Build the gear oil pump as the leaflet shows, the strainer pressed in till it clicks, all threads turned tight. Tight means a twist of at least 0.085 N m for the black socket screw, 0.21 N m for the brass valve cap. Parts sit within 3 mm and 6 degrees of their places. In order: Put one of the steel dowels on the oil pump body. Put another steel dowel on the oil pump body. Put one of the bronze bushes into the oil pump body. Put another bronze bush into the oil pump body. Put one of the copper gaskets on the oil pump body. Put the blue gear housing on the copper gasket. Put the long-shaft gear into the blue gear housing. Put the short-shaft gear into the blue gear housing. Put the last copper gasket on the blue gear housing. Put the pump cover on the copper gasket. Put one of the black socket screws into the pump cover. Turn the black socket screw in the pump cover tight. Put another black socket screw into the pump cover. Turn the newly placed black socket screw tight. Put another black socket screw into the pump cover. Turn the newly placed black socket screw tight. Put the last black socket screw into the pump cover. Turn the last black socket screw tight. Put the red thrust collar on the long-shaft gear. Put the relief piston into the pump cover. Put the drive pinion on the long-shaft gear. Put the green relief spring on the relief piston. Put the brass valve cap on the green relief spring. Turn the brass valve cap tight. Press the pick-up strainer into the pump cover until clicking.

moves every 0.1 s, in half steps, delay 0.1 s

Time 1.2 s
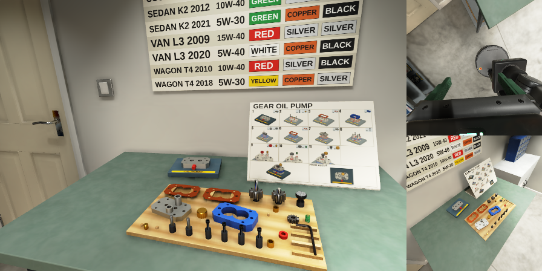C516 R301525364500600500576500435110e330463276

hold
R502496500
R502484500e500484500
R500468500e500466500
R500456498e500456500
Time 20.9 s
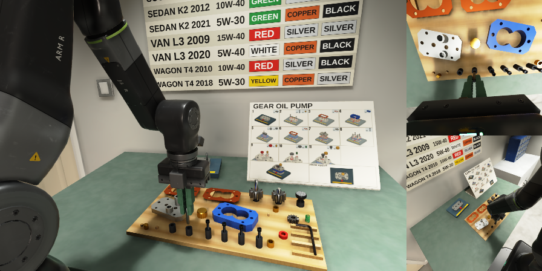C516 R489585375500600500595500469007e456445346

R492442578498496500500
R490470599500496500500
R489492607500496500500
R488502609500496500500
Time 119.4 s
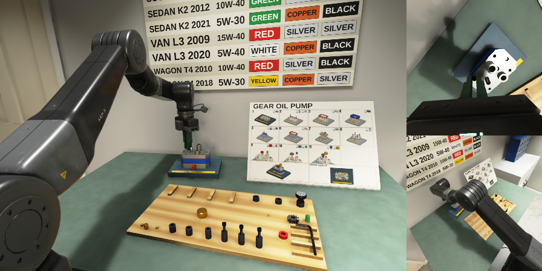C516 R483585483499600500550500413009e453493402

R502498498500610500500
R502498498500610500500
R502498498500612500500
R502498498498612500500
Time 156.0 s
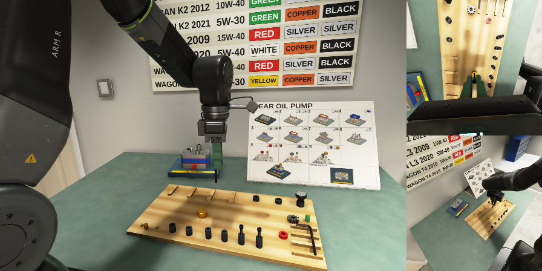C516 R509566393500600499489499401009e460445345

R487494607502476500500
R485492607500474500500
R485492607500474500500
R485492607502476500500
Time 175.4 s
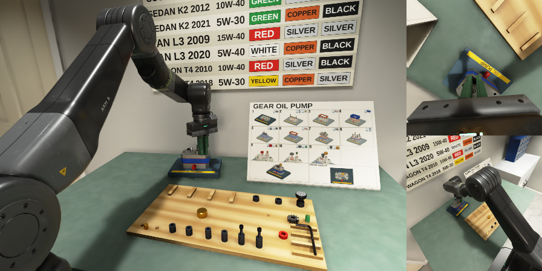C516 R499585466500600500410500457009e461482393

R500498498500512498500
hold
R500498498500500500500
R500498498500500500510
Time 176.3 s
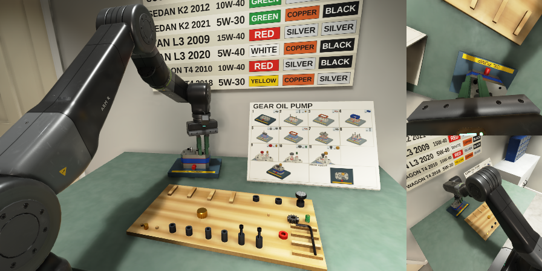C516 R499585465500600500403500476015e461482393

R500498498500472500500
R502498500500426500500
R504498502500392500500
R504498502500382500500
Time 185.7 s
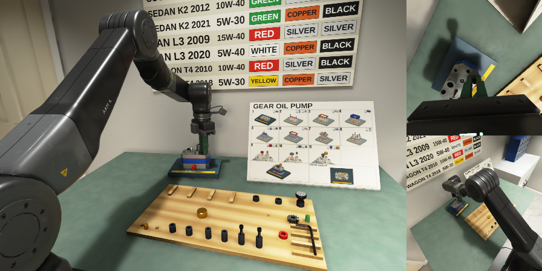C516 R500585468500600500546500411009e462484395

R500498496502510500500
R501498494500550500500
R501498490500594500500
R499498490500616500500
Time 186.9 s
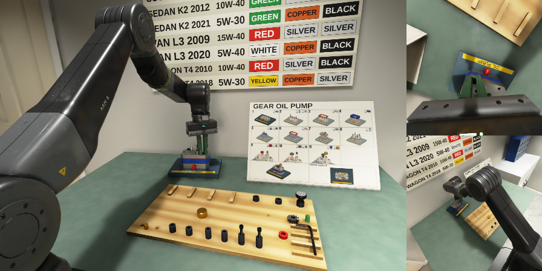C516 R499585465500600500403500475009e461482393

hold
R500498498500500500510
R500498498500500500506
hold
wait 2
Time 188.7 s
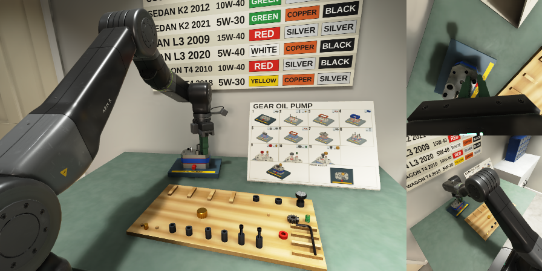C516 R500585468500600500541500409015e462484394

R498498498500496500500
hold
hold
R500498498500500500485
hold
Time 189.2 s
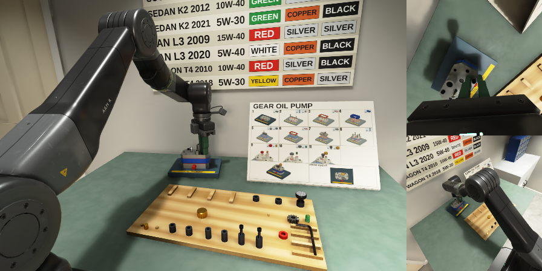C516 R500585468500600500545500411015e461484394

hold
hold
R500498496500510500500
R501498494500550500500
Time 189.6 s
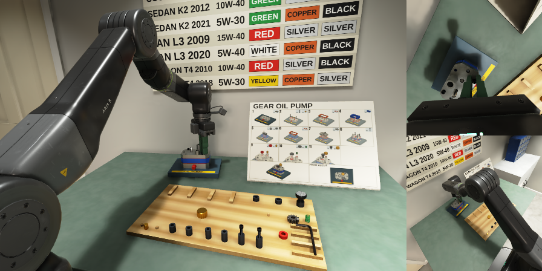C516 R500585468500600500545500411009e461484394

R501498492500594500500
R501498490500616500500
R499498490500620500500
R497498490500620500500
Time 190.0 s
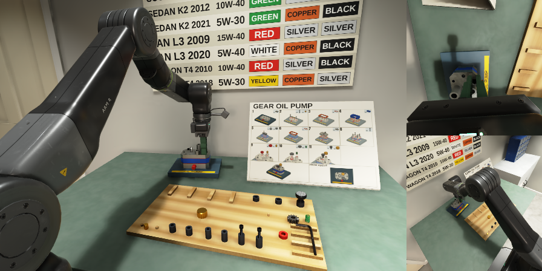C516 R500585467500600500477500403009e462483394

R497498492500620500500
R495498493500620500500
R495498493500610500500
R496498496500570500500
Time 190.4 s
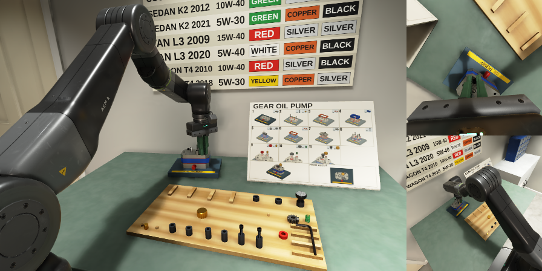C516 R499585466500600500410500456009e461482393

hold
R500498498500504500500
hold
R500498498500500500510
R500498498500500500506
hold
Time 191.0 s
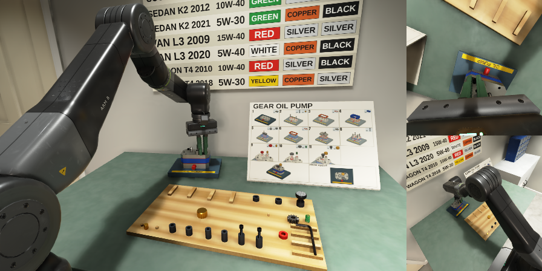C516 R499585465500600500403500476009e461482393

hold
R500500498500492500500
R502500498500450500500
R504498500500406500500
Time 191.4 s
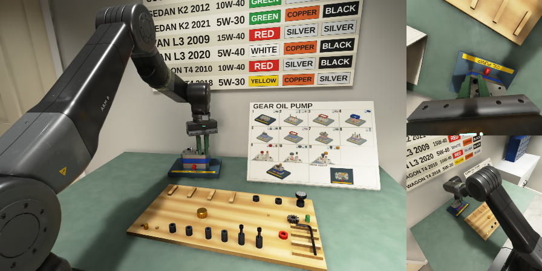C516 R499585465500600500403500474015e461482393

R504498502500384500500
R504498504500380500500
R502498504500380500500
R502498504500380500500
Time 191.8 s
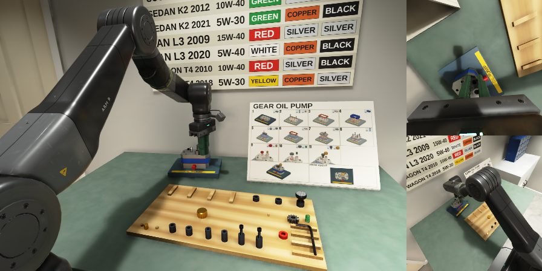C516 R500585466500600500450500413015e462483393

R500498504500380500500
R498498504500388500500
R498498504500430500500
hold
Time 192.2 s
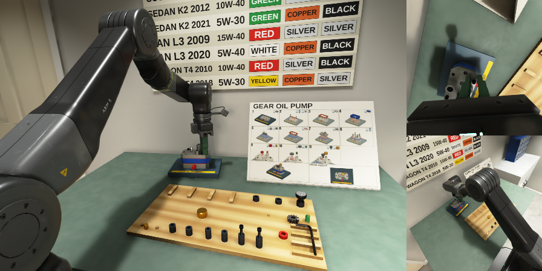C516 R500585467500600500535500406015e462484394

hold
R498498498502500500500
hold
R500498498500500500500
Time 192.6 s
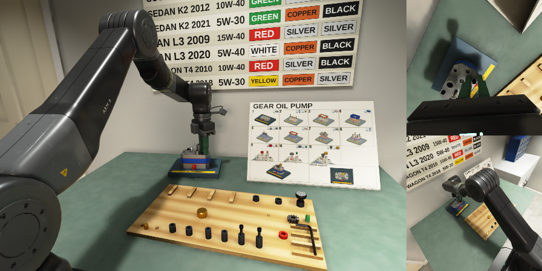C516 R500585468500600500545500411015e462484394

R500498498
hold
R498498498500500500485
hold
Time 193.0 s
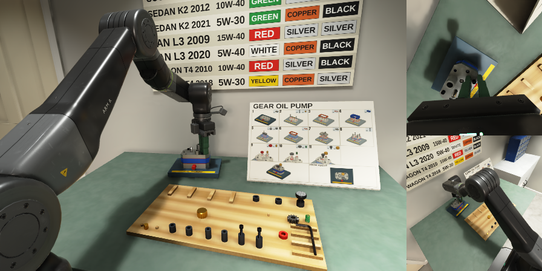C516 R500585468500600500545500411015e462484394

hold
hold
R500498496500508500500
R501498494500550500500
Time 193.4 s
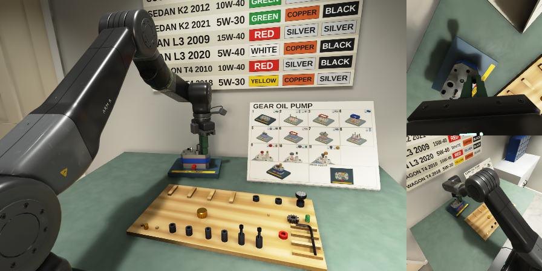C516 R500585468500600500545500410009e462484394

R501498490500594500500
R499498490500616500500
R499498490500620500500
R497498490500620500500
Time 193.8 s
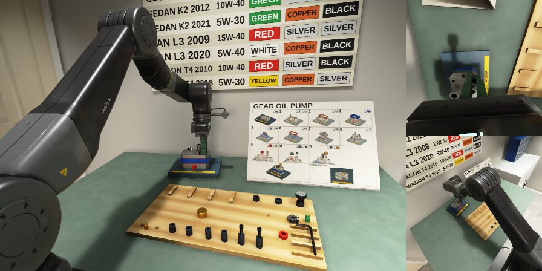C516 R500585467500600501477500403009e462483394

R495498491500618500500
R495498493500618500500
R495498493500612500500
R496498496500570500500
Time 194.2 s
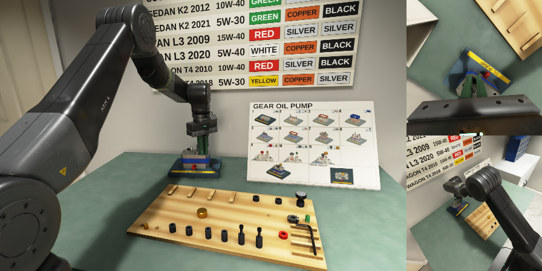C516 R499585466500600501410501456009e461482393

R498498498500526500500
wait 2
R500498498500500500510
R500498498500500500506
hold
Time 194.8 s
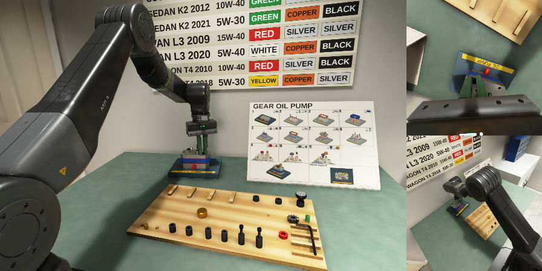C516 R499585465500600500403500476009e461482393

hold
hold
hold
R500498498500490500500
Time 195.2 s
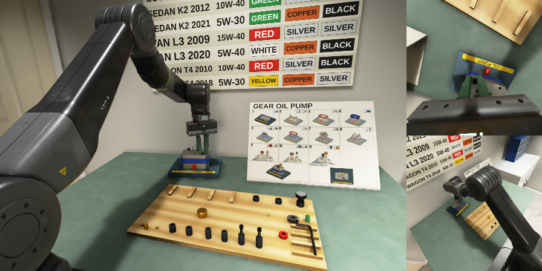C516 R499585465500600500403500476015e461482393

R502498498500450500500
R504498500500406500500
R504500502500384500500
R504500504500380500500
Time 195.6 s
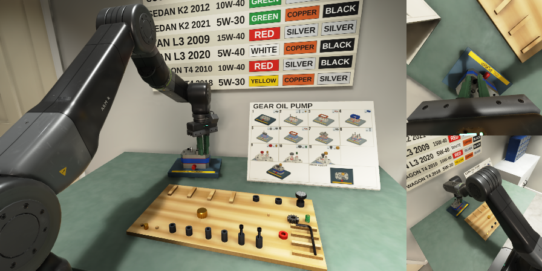C516 R499585466500600500425500434015e461482393

R502498504500380500500
R502498504500380500500
R499498506500380500500
R497498506500390500500
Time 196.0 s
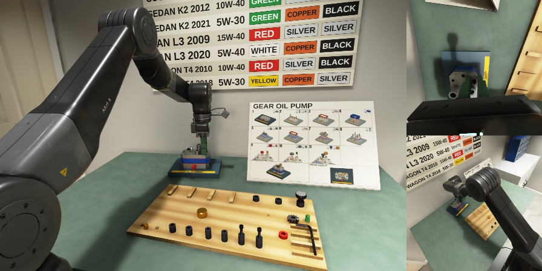C516 R500585467500600500505500400015e462483394

R498498502500430500500
hold
hold
hold
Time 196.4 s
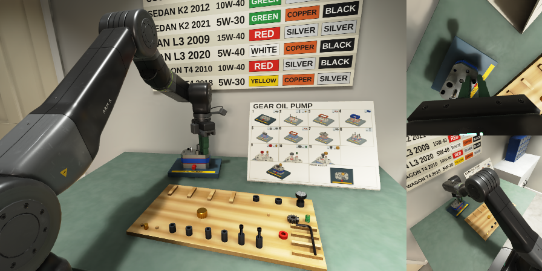C516 R500585468500600500545500411015e462484394

R498498498500500500485
hold
hold
hold
hold
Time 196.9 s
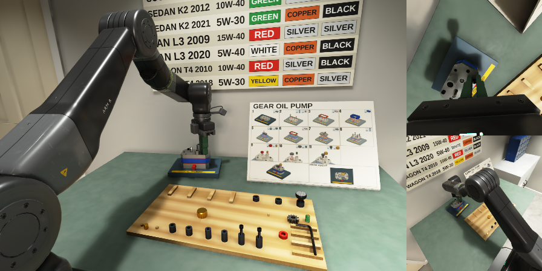C516 R500585468500600500545500411008e462484394

hold
R501498494500526500500
R501498492500574500500
R501498490500608500500
R499498490500620500500
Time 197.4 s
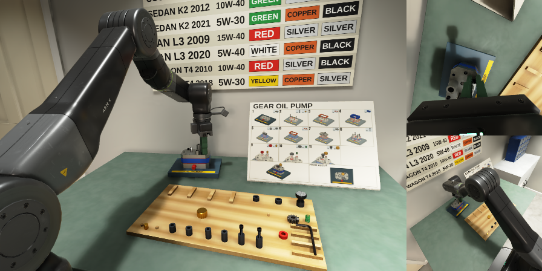C516 R500585467500600500511500401008e462484394

R499498490500620500500
R497498490500620500500
R495498491500620500500
R495498493500620500500
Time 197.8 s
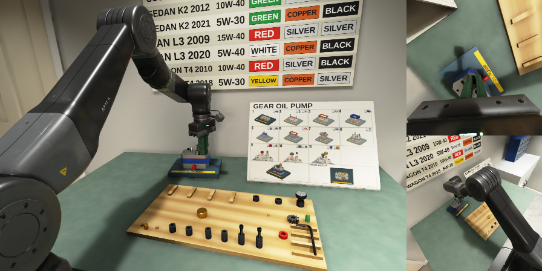C516 R499585466500600501429500429008e461482393

R495498493500594500500
R498498496500546500500
hold
hold
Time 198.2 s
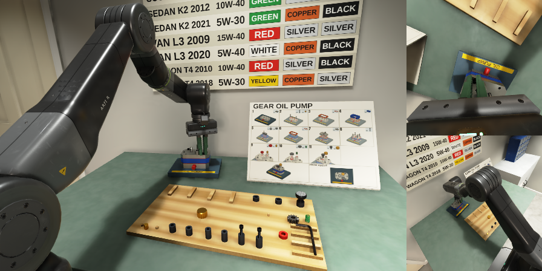C516 R499585465500600501403500476008e461482393

R500498496500500500510
R500498496500500500506
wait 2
R500498498500490500500
R502498500500450500500
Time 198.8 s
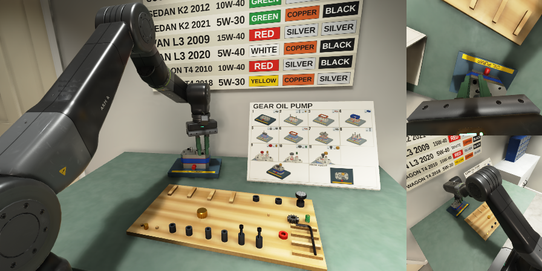C516 R499585465500600501403500476015e461481393

R504498502500406500500
R504498502500384500500
R504498504500380500500
R502498504500380500500
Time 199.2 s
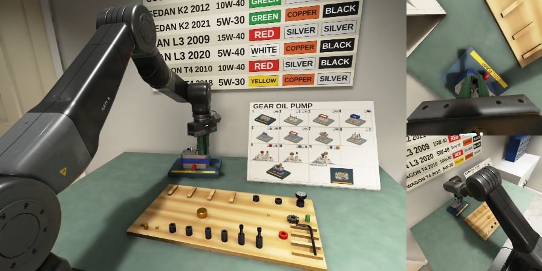C516 R500585466500600500432500426014e461482393

R502498504500380500500
R499498506500380500500
R497498506500388500500
R498498502500430500500
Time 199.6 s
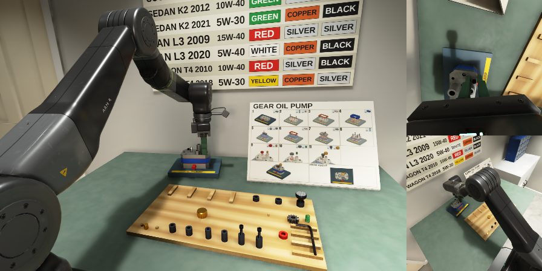C516 R500585467500600500515500401014e462484394

hold
R500498498500496500500
hold
hold
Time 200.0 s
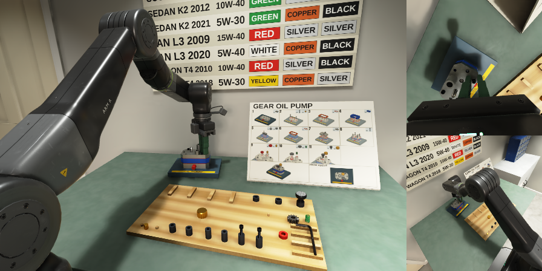C516 R500585468500600500545500411014e462484394

R498498498500502498486
hold
R498498498502500500500
hold
